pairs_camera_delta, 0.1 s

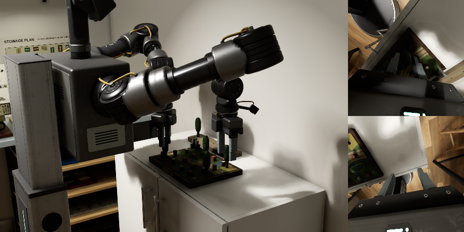R 162 113 1432, 3 96 27, 39 24 -89, 60. L -35 100 1784, 3 96 28, 49 -26 83, 35. Base. Camera 1481, -3 -96 -28

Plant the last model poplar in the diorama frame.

R: position x=+0 y=+0 z=+0 | L: position x=+2 y=-36 z=-6 rotation rx=+0.0 ry=+0.0 rz=+0.1 grip=+5 | base forward=+0 left=+0 turn_left=+0.0
